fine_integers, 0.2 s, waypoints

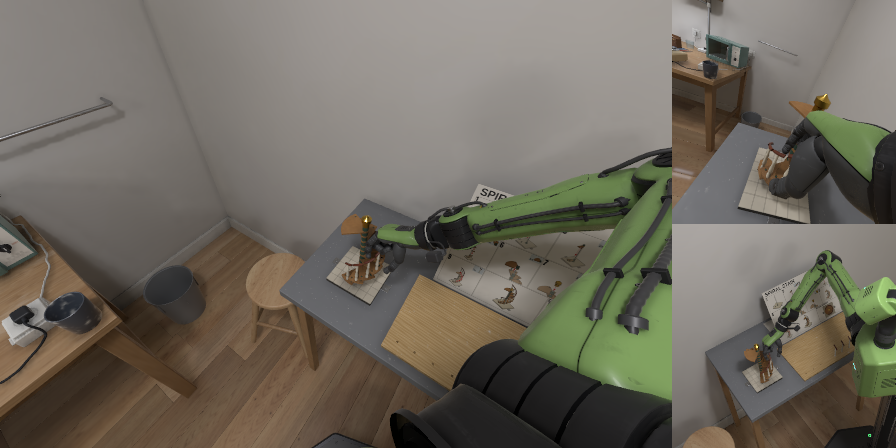R 426 -326 146, 5 29 -95, 94 30 14, 27, tips 15 18 124, 15 76 125, 6 44 73, -9 40 66. Base. Head -29 46. Camera 119 -38 701, 61 -33 -72, -48 -88 0
42614,-32606,14565,-17344,-24252,-4087,2652,1484,1824,12444,1533,7576,12509,566,4376,7345,-932,4002,6633,0,0,0,-4986,8007

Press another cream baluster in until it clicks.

42424,-32635,14153,-17316,-24157,-4086,2658,1494,1834,12446,1525,7576,12506,554,4385,7511,-935,3989,6677,-2,0,5,-4982,8008
